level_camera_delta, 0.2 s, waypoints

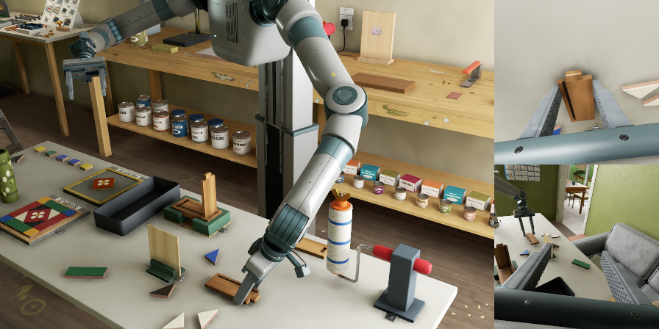R -495 503 1560, 26 29 -92, -96 0 -27, 83. L -25 857 1057, -37 89 27, -58 1 -82, 52. Base. Camera 880, -1 44 90, 100 3 0

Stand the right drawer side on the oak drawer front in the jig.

R500500500 L501472500504495497490 B500500500
